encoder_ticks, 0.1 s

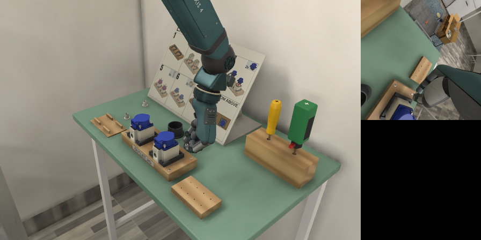R joints 76 69 75 55 101, 213 -488 113, 54 29 -79, -84 15 -52, 0, tips 15 37 124, 16 57 125, 6 44 73. Torso joints 838. Base. Camera -371 -174 608, 75 -38 -54, -44 -90 1
2912,2833,2906,2673,3203,0,15,37,124,16,57,125,6,44,73,838,0,0,2048

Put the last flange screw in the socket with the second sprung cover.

2870,2894,2761,2870,3422,0,15,38,124,16,56,125,6,44,73,838,0,0,2048
